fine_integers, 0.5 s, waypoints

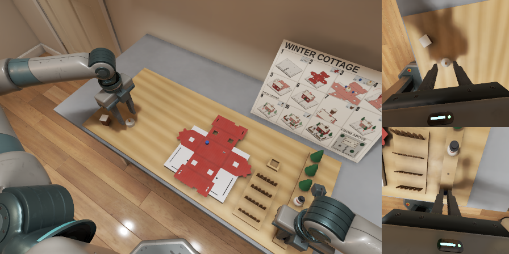R 442 -167 39, 0 -1 -100, 16 -99 1, 12. L 406 497 69, 0 0 -100, 99 14 1, 50. Base. Camera 212 -34 759, 39 38 -84, 67 -74 -2
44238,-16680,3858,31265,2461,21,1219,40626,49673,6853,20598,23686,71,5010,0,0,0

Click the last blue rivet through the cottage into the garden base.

44558,-15787,7789,31259,2483,16,0,40638,49682,6841,20600,23688,70,5010,-6,17,0
